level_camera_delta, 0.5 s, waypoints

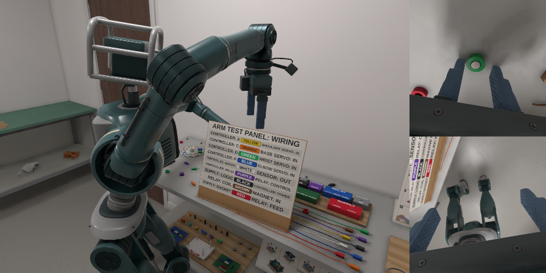R 140 216 683, 0 100 0, 4 0 -100, 110. L 133 677 1172, -10 99 -13, 79 0 -61, 35. Base. Camera 701, 0 37 93, 100 0 0

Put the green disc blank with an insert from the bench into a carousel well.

R500500500 L500506500500500500465 B500500500
